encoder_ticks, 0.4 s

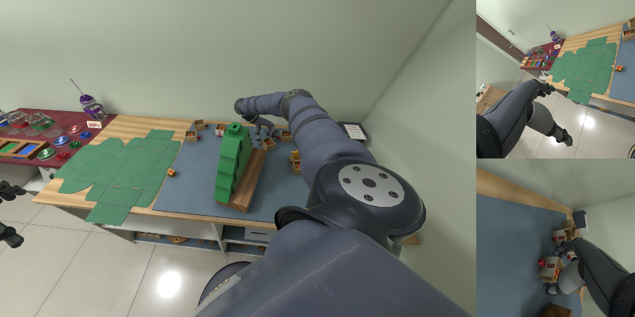R joints 80 47 -117 46 80 -98 99, 463 -569 43, -48 15 -86, -30 -95 0, 62, tips 15 8 124, 24 85 126, 6 85 125, -10 41 66, -21 39 60. L joints 113 56 -91 130 76 -86 74, 460 180 332, 0 0 -100, -100 0 0, 96, tips 15 12 123, 21 -106 124, 4 -106 125, -13 -107 122, -28 -104 102. Torso joints 751. Base. Head -42 50. Camera 108 -52 618, 48 -43 -77, -67 -74 0
2960,2585,722,2575,2956,936,3171,62,15,8,124,24,85,126,6,85,125,-10,41,66,-21,39,60,3329,2684,1018,3522,2911,1074,2894,96,15,12,123,21,-106,124,4,-106,125,-13,-107,122,-28,-104,102,751,0,0,2048,1572,2616

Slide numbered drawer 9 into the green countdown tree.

2961,2585,722,2576,2955,936,3171,39,15,20,124,24,74,126,6,73,125,-10,41,66,-21,39,60,3329,2684,1018,3522,2911,1074,2894,96,15,12,123,21,-106,124,4,-106,125,-13,-107,122,-28,-104,102,751,0,0,2048,1572,2616
